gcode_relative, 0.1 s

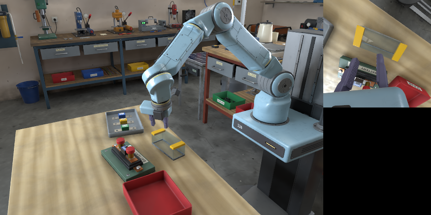R 597 4 965, -20 -19 -96, -68 74 0, 40. Base. Camera 945 729 1399, -38 -82 -42, -90 43 -2

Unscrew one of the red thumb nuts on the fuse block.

G91 G1 X7.0 Y1.0 Z-0.6 A1.6 B-2.6 C-11.2 S40.0
